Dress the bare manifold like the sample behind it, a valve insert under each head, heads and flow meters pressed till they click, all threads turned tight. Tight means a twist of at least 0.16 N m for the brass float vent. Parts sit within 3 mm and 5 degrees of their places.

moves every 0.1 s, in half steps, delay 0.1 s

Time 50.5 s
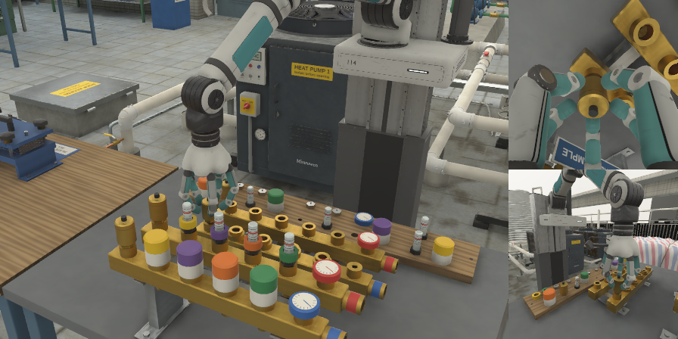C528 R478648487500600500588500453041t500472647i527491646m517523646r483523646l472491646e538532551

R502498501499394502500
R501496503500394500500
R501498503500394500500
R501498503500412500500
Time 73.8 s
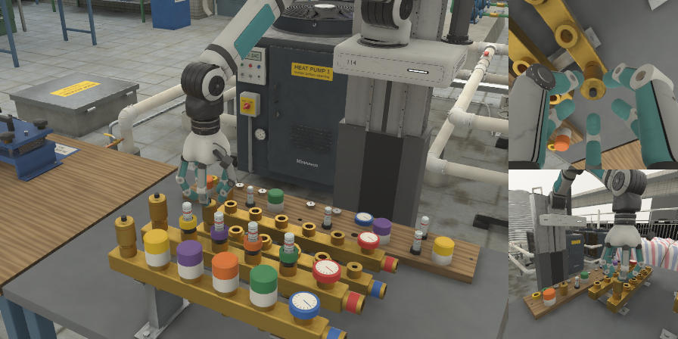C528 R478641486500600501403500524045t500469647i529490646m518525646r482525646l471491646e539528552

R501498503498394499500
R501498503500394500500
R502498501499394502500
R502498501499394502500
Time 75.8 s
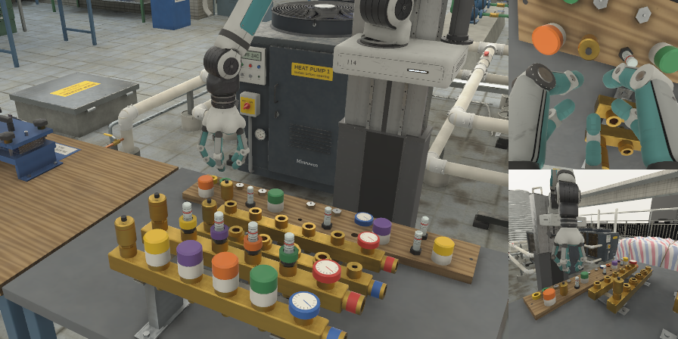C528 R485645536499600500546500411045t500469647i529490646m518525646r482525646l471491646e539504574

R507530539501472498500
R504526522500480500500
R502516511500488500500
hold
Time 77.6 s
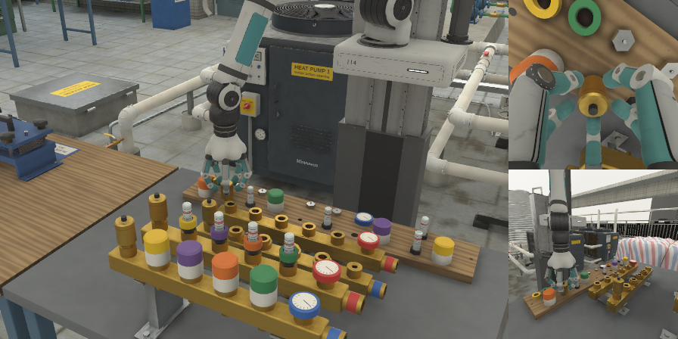C528 R485666542500600500560500420045t500469647i529490646m518525646r482525646l471491646e531517571

Rt500506499i496501500m498497500r502497500l505501500
hold
Rt500505500i496502500m497497500r502497500l505501500
Rt500504500i495502500m497497500r502497500l505502500
Rt500504500m497497500r502497500l505502500
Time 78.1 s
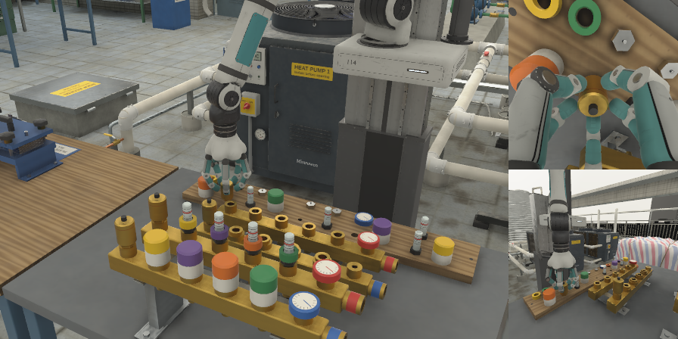C528 R485666542500600500560500420036t500476646i525492647m516522646r484522646l475492647e531517571

Rt500499500i495501500m498496500r502497500l505502500
Rt500499500i495501500m498496500r502496500l501500500
Ri499500500m501500500r503496500
Rt500503499i496501498m498497498r502498499l505502498
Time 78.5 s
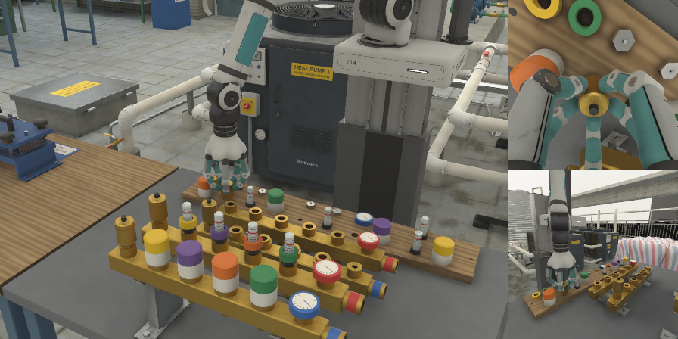C528 R485666541500600500560500420032t500476647i522492647m514519647r486519647l477492647e531516571

Rt500507497i491503495m495493496r505494496l511504495
Rt500511495i486505492m491489493r507490493l515505492
R502496501m491489493r507489493l515505492
R500480500
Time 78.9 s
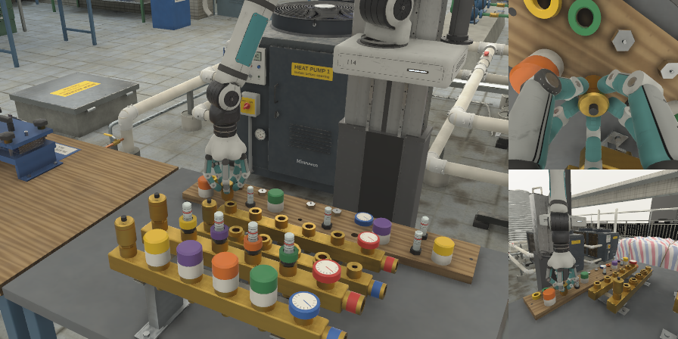C528 R485666542500600500560500420029t500478646i521493646m513518646r487519646l479493647e531516571

R501462498
R503442485
R506432467m492489494
R509430445
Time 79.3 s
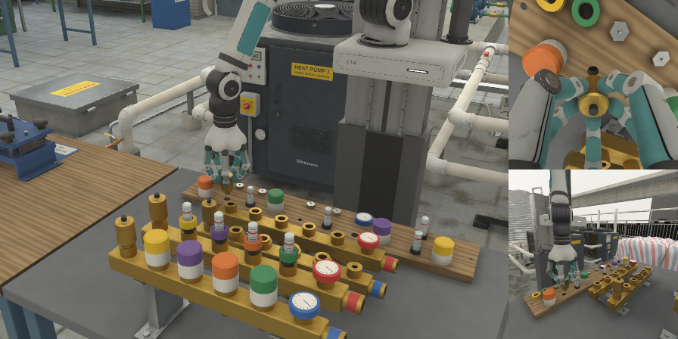C528 R485655538500600500560500420029t500478646i521493646m513518646r487519646l479493647e535510572

R510438429
R511448418
R512458413500500500500
R511468415
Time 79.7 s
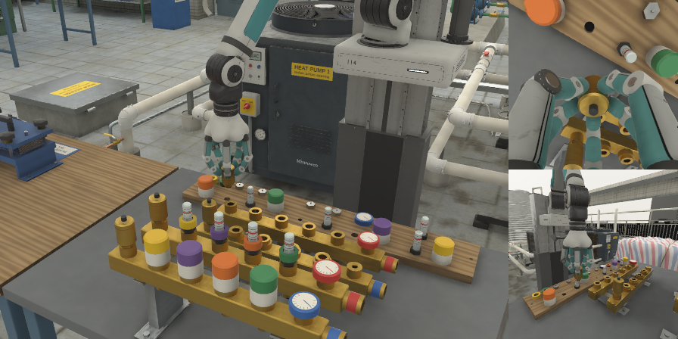C528 R487644521500600500560500420029t500478646i521493646m513518646r487519646l479493647e541507567

R510480422
R508496442
R506508463
R503506482
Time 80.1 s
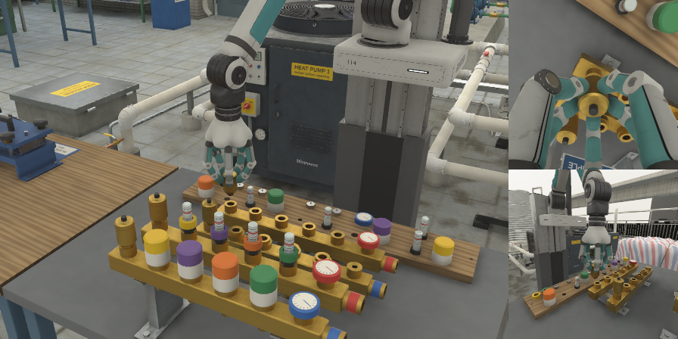C528 R489643507500600501560501420029t500478646i521493646m513518646r487519646l479493647e543511561

hold
Ri488506494
hold
R501500503
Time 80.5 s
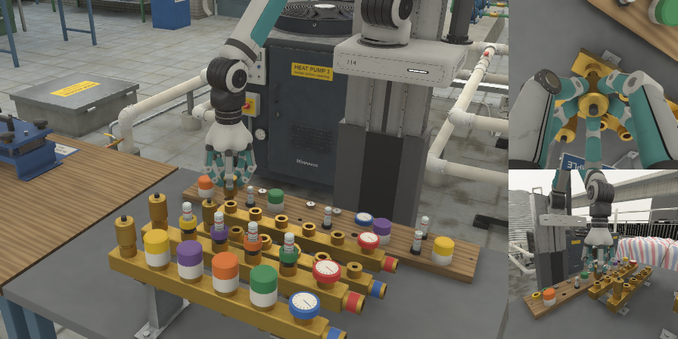C528 R489643506500600500560500420029t500478646i521493646m513518646r487519646l479493647e543512560

R499508502
R499516502
R499516502
R501512503
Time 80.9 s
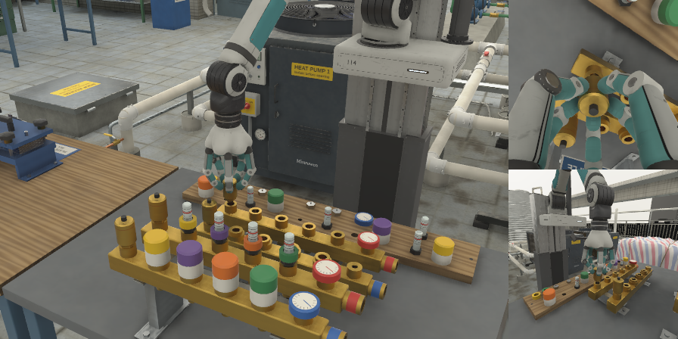C528 R489646506500600500560500420029t500478646i521493646m513518646r487519646l479493647e542514559

R501506503
R501504503
R501502503
hold
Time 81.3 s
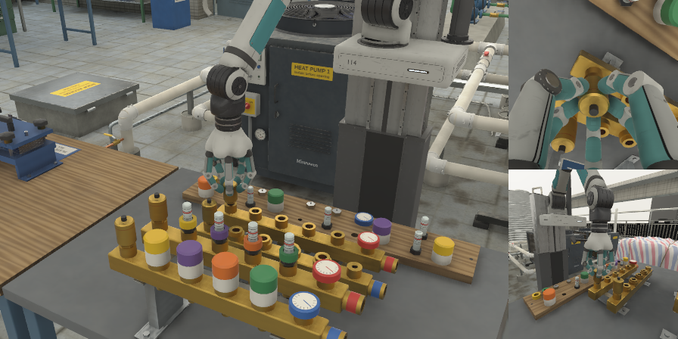C528 R489647506500600500560500420029t500478646i521493646m513519646r487519646l479493646e542514559

hold
R501502503500542500500
R501502503500586500500
R501502503500604500500
R501502503500604500500
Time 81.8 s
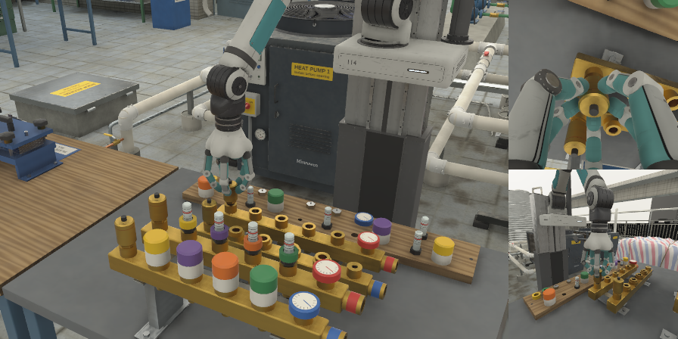C528 R489647506500600500525500403029t500478646i521493646m514518646r487519646l479494646e542514559

R501502503500604500500
R499502502500606500500
R499502502500606500500
R499502502500606500500i488505494m490490493r505490495
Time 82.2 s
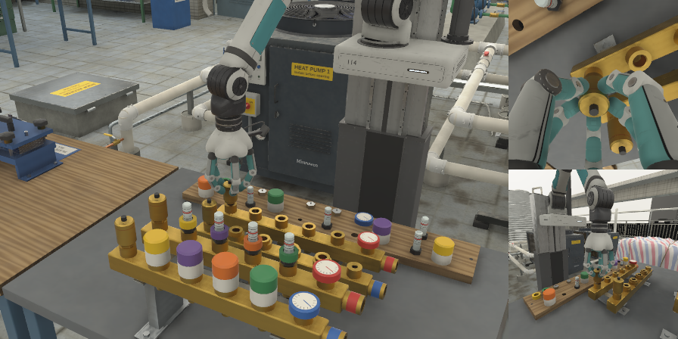C528 R489647506500600500450500413029t500478646i521493646m514518646r487519646l479493646e542515559

R499502502500604500500
R498502503500604500500
R498502503500606500500
R498502503499606502500
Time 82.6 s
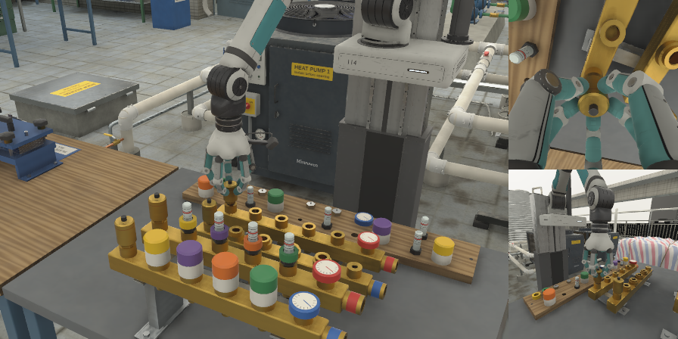C528 R489647506500600501404500473029t500478646i521493646m513518646r487518646l479493646e542515559

R498502503499606502500
R499502504498604499500
R499502504498604499500
R499502504500606500500
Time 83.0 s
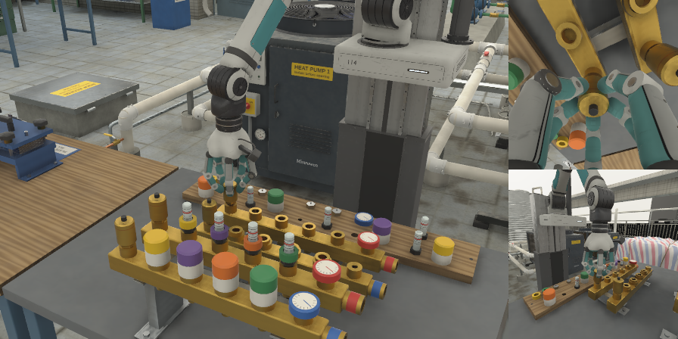C528 R489647506500600500412500548029t500478646i521493646m513518646r487518646l479493646e542514559

R499502504500606500500
R499502504500606500500
R499502504500606500500
R499502504500604500500
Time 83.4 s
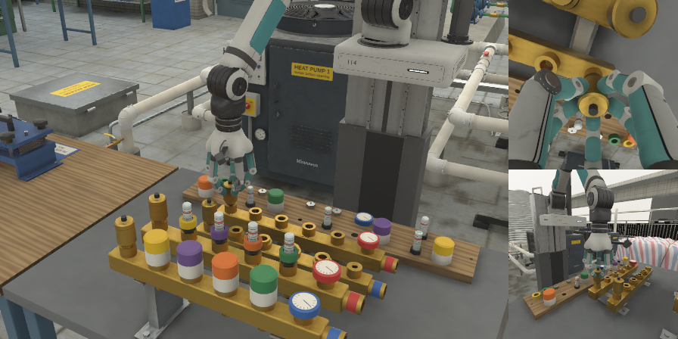C528 R489647506500600500471500596029t500478646i521493646m513518646r486518646l479493646e542514559

R499502504500600500500
R499502504500580500500
R499502504500556500500
R499502504500530500500i488506494m492489494r507491495
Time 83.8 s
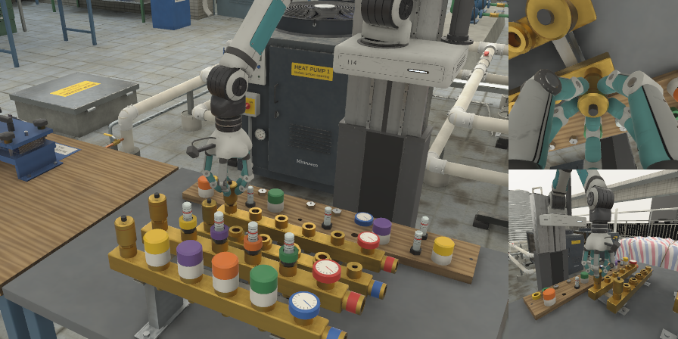C528 R489647506500600500534500594029t500478646i521493646m513518646r486518646l479493647e542514559

hold
hold
R501498503
hold
hold
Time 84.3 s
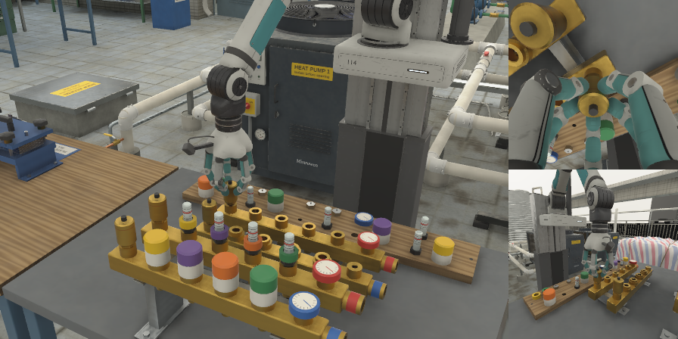C528 R489647506500600500542500591029t500478646i521493646m513518646r486519646l479493647e542514559

hold
R501498503
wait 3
Ri489505494m492490494r506491495l514506493
R501500503500496500500t500504498i495502497m496495497r503496498l507503497
R501502506500490500500t500499500i500500501m500499500r500500501l500499500
R501502506500482500500i501500500m501500500r500501500
R501502503500470500500i501500500m501501500r500501500l499500500
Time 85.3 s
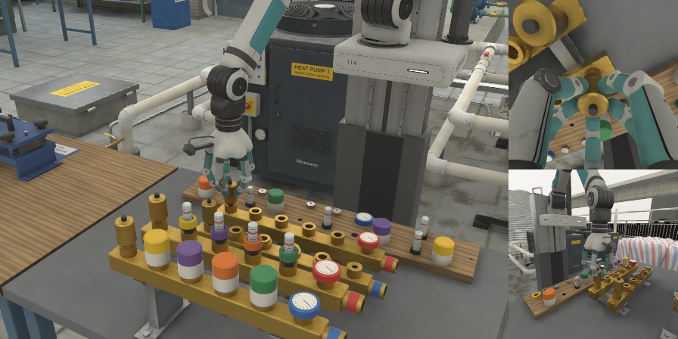C528 R489647506500600500536500593031t500476646i522493647m513519646r485519647l477492647e542514559

R501502503500440500500t500500499r500501499
R501500503500410500500t500499500i501499500m501502500r499502500l499501500
R501500503500398500500t500497500i503498500m502503500r498503500l497500499
R501498503500394500500t500497500m502502500l497500499
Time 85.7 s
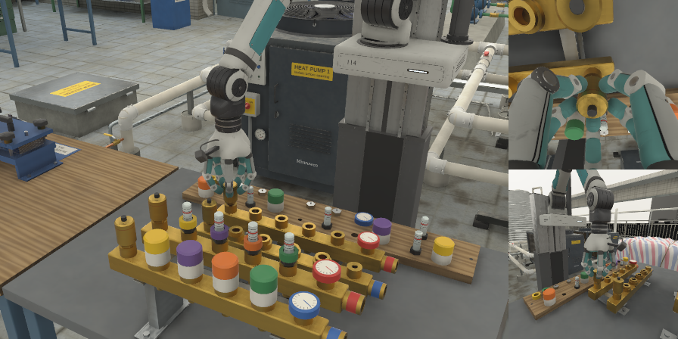C528 R489648506500600500478500598035t500475646i523493647m514521646r485521646l476492647e542515559

R501498503500394500500i502499500r500501500
R502498501500394500500i502500500m501501500
R502498501500394500500i502500500r500500501
R502498501500394500500t500499500r499500500
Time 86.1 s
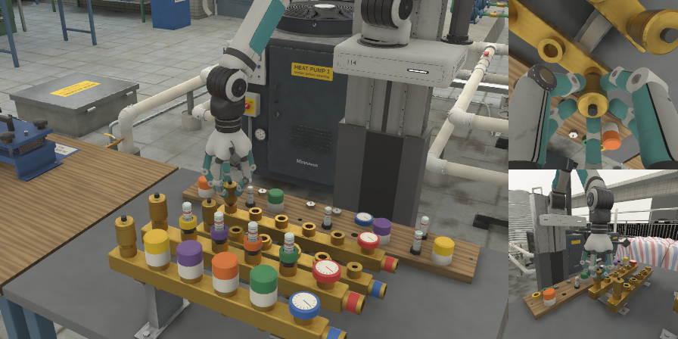C528 R489648506500600500415500553039t500473646i526492647m516522646r484522646l473492646e542515559

R501498503499394502500m501501500
R501498503499394502500
R501498503500394500500r500501500
R502498501500394500500
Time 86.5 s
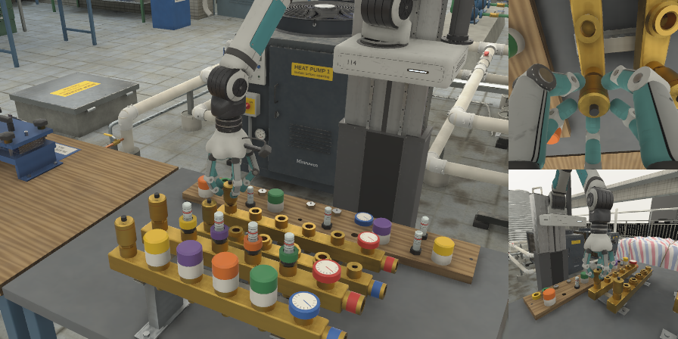C528 R489648506500600500403500476040t500472646i527492647m517523646r483522646l473492646e542515559

R500498500500394500500
R501498503500394500500
R501498503500394500500
R501498503502394501500
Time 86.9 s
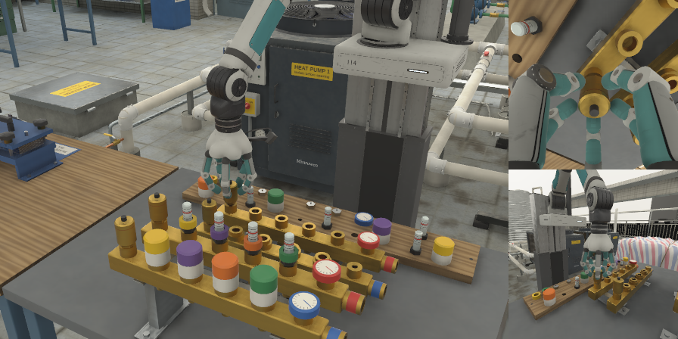C528 R489648506500600500449500414041t500472646i527492647m517523646r484523646l473492646e542515559

R502498501502394501500
R502498501500394500500
R502498501500396500500
R501498503500396500500
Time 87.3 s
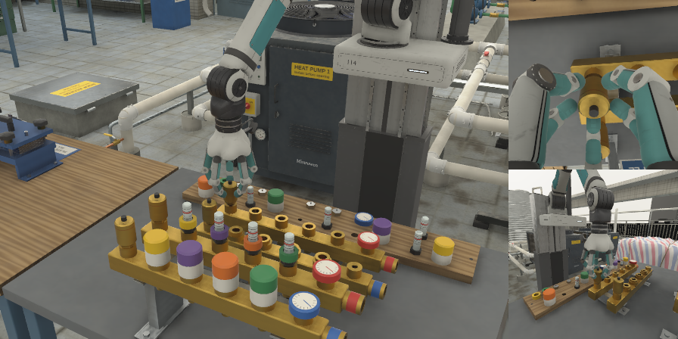C528 R489648506500600500525500403041t500472646i527492647m517523646r484523646l473492646e542515559

R501498503500394500500
R501498503500394500500
R502498501499394502500
R502498501499394502500
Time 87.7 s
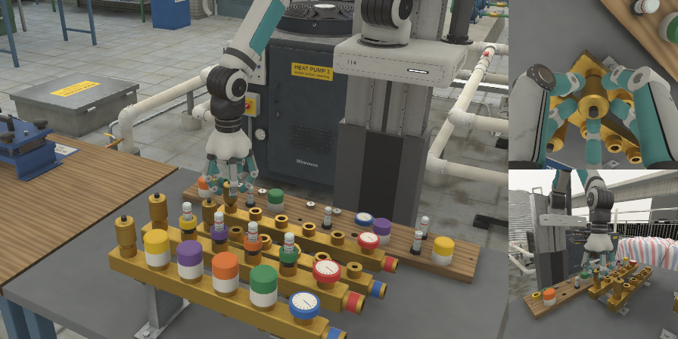C528 R489648506500600500586500449041t500472646i527492647m517523646r484523646l473492646e542515559

R501498503500394500500
R499498502500394500500
R499500502500394500500
R502498501500412500500
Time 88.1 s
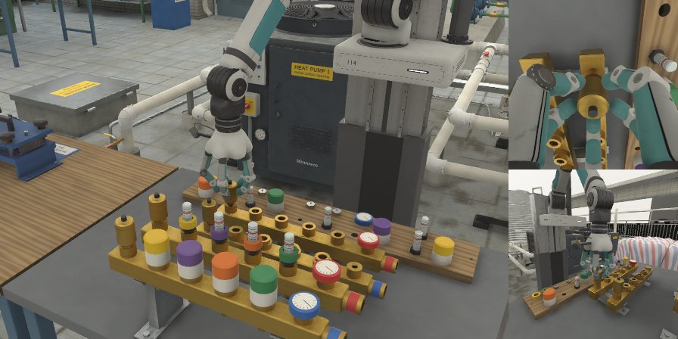C528 R489648506500600500597500526041t500472646i527492647m517523646r484523646l473492646e542515559

R502498501500438500500
R502498501500466500500
R501498503500486500500
R501498503
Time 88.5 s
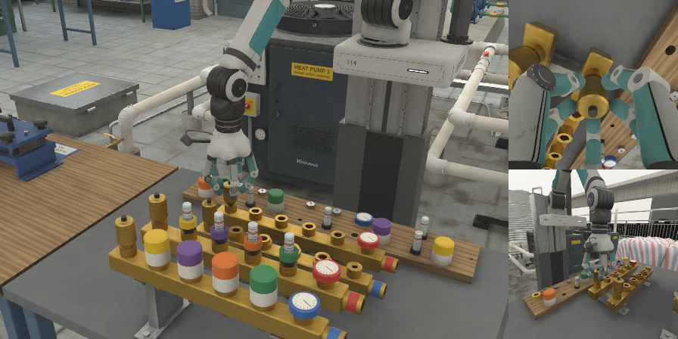C528 R489648506500600500584500554041t500472646i527492647m517523646r484523646l473492646e542515559

hold
Ri499500500
R502498501500504500500t500503500i496501500m498497500r502497500l504501500
R502498501500510500500i495501500r502496500
R501498503499516502500t500504500i495501500m498497500r502496500l504501500
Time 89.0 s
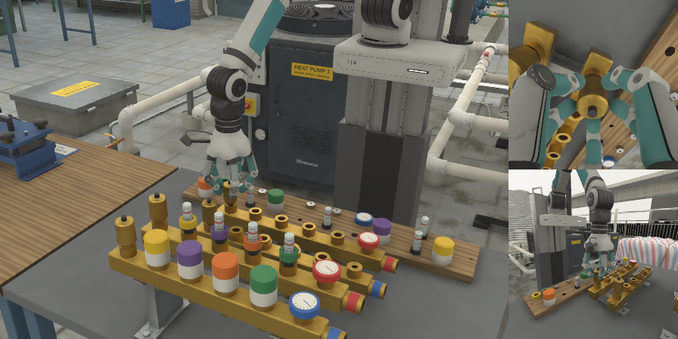C528 R489648506500600500585500552038t500473646i525492647m516522646r484522646l475492646e542515559

R501498503499524502500t500504501i495502500m498496500r503496500l505501500
R501498503500550500500t500504501i495502500m498497500r503496500l502500500
R501498503500582500500t500502501i499501500m498497501r500501500l500499500
R501500503498600499500t500499499m499499500r499500499l500499499
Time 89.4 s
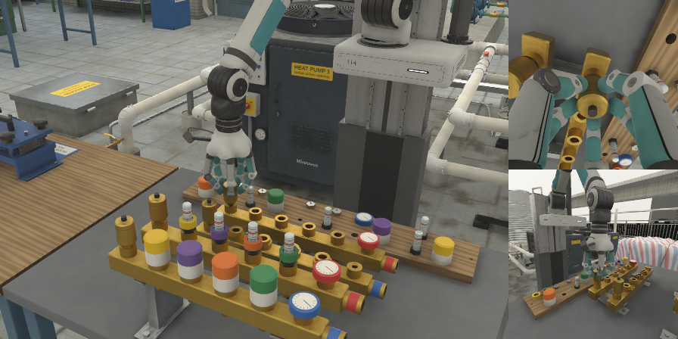C528 R489648506499600500597500525031t500477647i521493648m514519647r486520647l477493647e542515559

R501500503498606499500t500505498i493503497m497496498r504493497l508502497
R502498501500606500500t500509496i488504494m494492494r507488494l513505494
R500498500500606500500t500511495i484505492m491489493r510486493l516505493
R500498500500606500500m491489493
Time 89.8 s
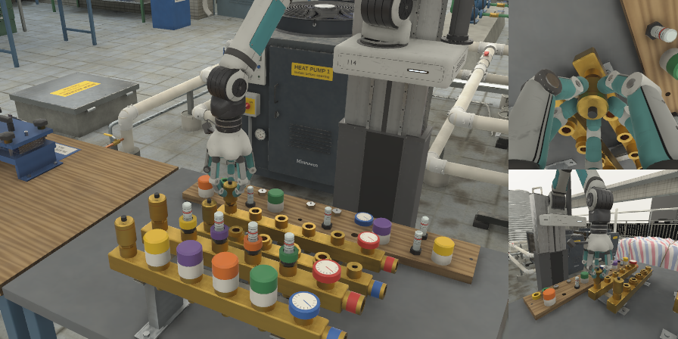C528 R489648506500600500586500450029t500478647i520493647m514518646r487520647l478493646e542515559

R499498502500606500500m490490493r508486493
R499498502500606500500i485506492l514503493
R499496502498606499500
R499496502498606499500
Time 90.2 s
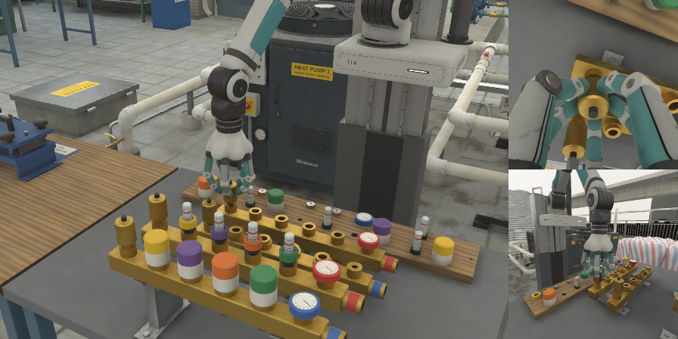C528 R489648506500600500525500403029t500478646i520493647m515517646r488520647l478494646e542515559

R499498502500608500500
R499498502500608500500
R499496502500606500500
R498496503500606500500
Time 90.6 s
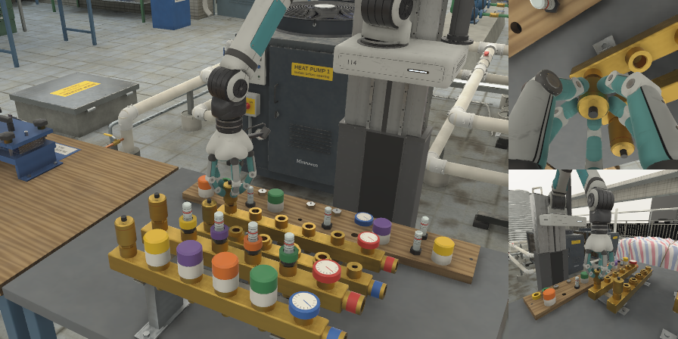C528 R489648506500600500448500415029t500478646i520493647m515517646r488519647l478493646e542515559

R498498503500606500500
R498498503498606499500
R498496503498606499500
R498496503500606500500i486507492m490491493l514503493
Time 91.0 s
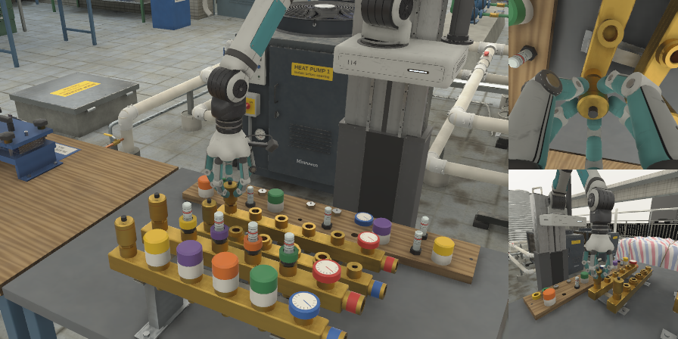C528 R489648506500600500403500477029t500478646i520493647m515517646r488519647l478493646e542515559

R499498504500606500500
R499496504500606500500
R499496504500606500500
R499498504500606500500
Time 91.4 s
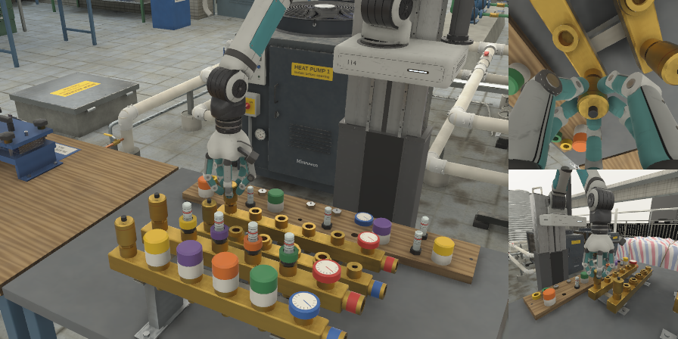C528 R489648506500600500415500553029t500478646i520493647m514517646r487519647l478493646e542515559

R499496504500606500500
R501496506500608500500m490492494r508487492
R501498506500608500500
R501496506500606500500
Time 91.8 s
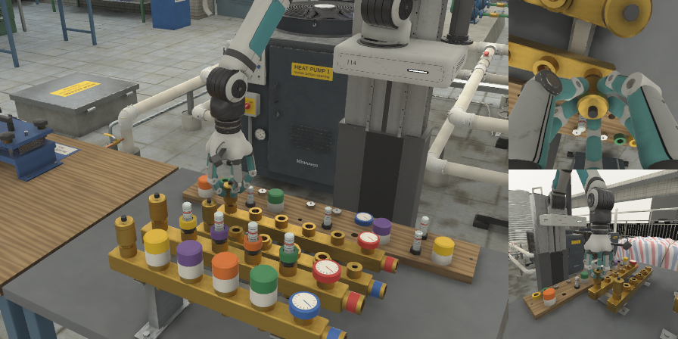C528 R489648506500600500479500598029t500478646i520493647m514517646r487519647l478493646e541515559

R501496506500594500500
R502496504500570500500
R502496504500544500500
R502496504500520500500
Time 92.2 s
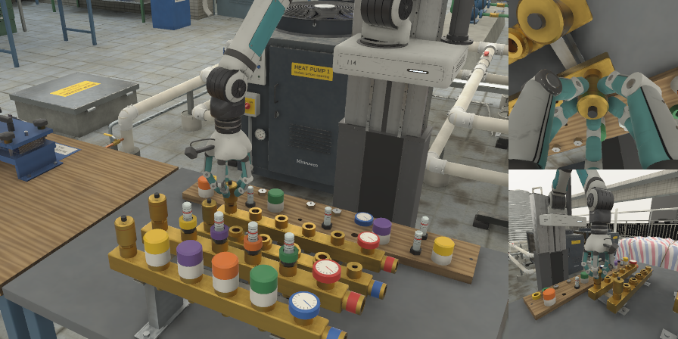C528 R489648506500600500539500592029t500478646i520493647m514518646r487519647l478493646e541515559

hold
hold
R502496504500494500500t500508497i488505494m493493496r507489495l512503495
R502496504500488500500t500503499i495502498m497497499r503496498l505501498
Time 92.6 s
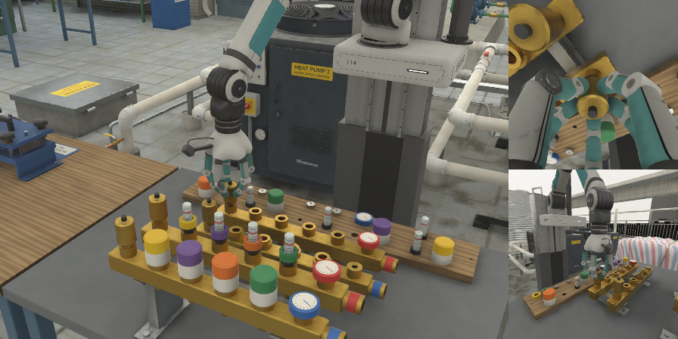C528 R489648506500600500543500590029t500478646i520493647m514518646r487519647l478493646e541515559

R502496504502480501500t500499500i501500500m501500500r500501500l499500500
R502498504502468501500m501500500
R501498503500438500500t500500499m501501499r500501499
R501498503500410500500t500500499i500500499l499501499
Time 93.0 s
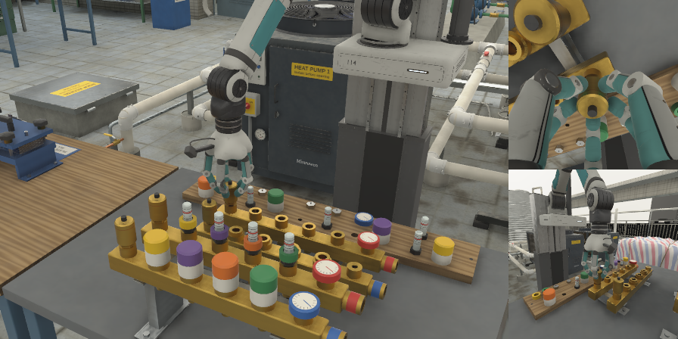C528 R489648506499600500524500597032t500476647i522493648m515518647r486520647l477491647e542515559

R501498503500398500500t500498500i502499500m502503500r499502500l498500500
R502498501500394500500t500496499i505498499m502504500r498504500l496499499
R501498503500394500500t500496500i504498500m502503501l496499500
R501498503500394500500m501501500r498502500l498500500
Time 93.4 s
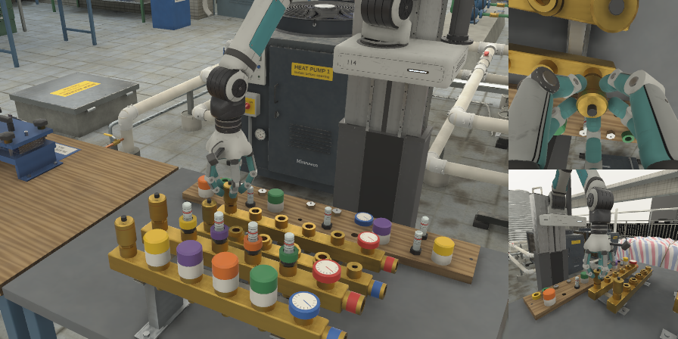C528 R489648506500600500451500587038t500473646i525492647m516521646r485522646l474491646e542515559

R501498503500394500500t500499500i502499500m500501500
R502498501500394500500m500501500
R502498501500394500500
R502498501500394500500
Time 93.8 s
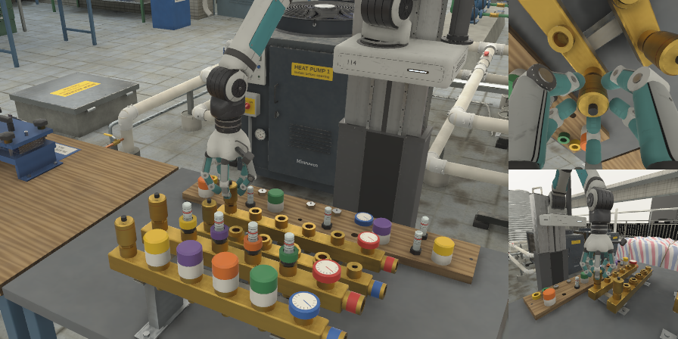C528 R489648506500600500403500526041t500471646i527491647m517522646r483523646l473491647e542515559

R501498503500394500500
R501498503500394500500
R501498503499394502500
R502498501499394502500
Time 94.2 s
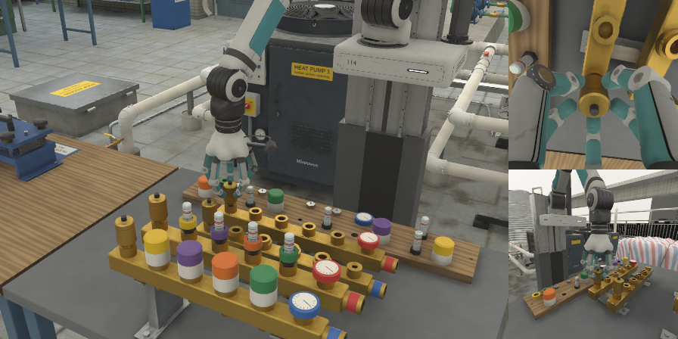C528 R489648506500600500414500449041t500471646i527491647m517522646r483523646l473491647e542515559

R502498501500394500500
R500498500500394500500
R499498502500394500500
R501498503502394501500
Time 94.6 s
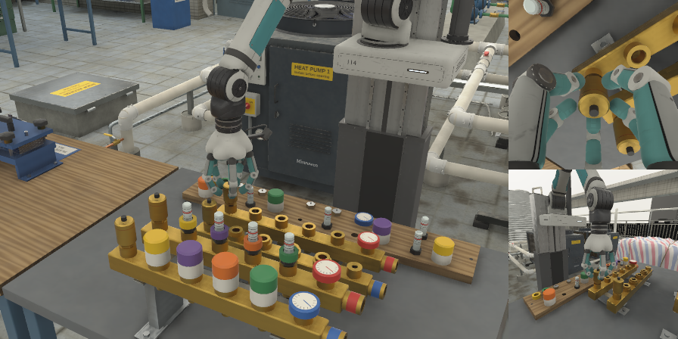C528 R489648506500600500476500403041t500471646i527491647m517522646r483523646l473491647e541515559

R501498503502394501500
R502498501500394500500
R502498501500394500500
R501498503500394500500
